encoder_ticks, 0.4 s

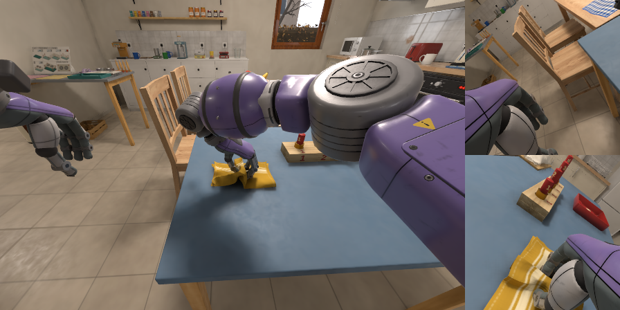R joints 144 -2 -115 61 -86 106 -34, 610 -44 14, 0 -1 -100, 1 -100 1, 8, tips 16 40 121, 21 60 123, 4 65 124, -13 64 122. L joints 142 73 -74 127 76 -95 62, 493 279 153, 0 0 -100, -98 -21 0, 36, tips 15 -21 124, 21 -72 125, 4 -72 125, -13 -73 122. Torso joints 201. Base. Camera 235 -4 336, 82 -4 -57, -5 -100 0
3681,2030,735,2744,1073,3260,1656,8,16,40,121,21,60,123,4,65,124,-13,64,122,3666,2880,1208,3489,2915,972,2756,36,15,-21,124,21,-72,125,4,-72,125,-13,-73,122,201,0,0,2048

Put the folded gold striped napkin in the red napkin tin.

3680,2030,734,2743,1073,3259,1656,10,16,36,123,21,60,125,4,63,125,-13,58,122,3665,2880,1208,3488,2915,972,2756,37,15,-21,124,21,-72,125,4,-72,125,-12,-73,122,201,0,0,2048
